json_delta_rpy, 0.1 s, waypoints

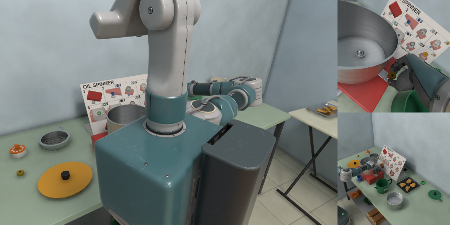R 462 -485 911, 1 17 -99, 100 -9 -1, 20, tips 15 28 124, 24 62 126, 6 63 125, -10 43 56, -22 42 51. Base. Camera -165 294 1488, 51 -73 -46, -80 -59 6

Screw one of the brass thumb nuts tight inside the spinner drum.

{"arm": {"position": {"x": 0.0, "y": 0.0, "z": -2.0}, "rotation": {"roll": 0.2, "pitch": -0.5, "yaw": 0.0}, "grip": 0.06, "thumb": {"thumb_x": 1.8, "thumb_y": 14.2, "thumb_z": -4.0}, "index": {"index_x": -2.0, "index_y": -10.0, "index_z": -3.0}, "middle": {"middle_x": 0.8, "middle_y": -5.1, "middle_z": -2.5}, "ring": {"ring_x": -0.1, "ring_y": 0.3, "ring_z": -0.2}, "little": {"little_x": 0.8, "little_y": -0.8, "little_z": 0.9}}, "base": {"forward": 0.1, "left": -0.1, "turn_left": 0.0}}
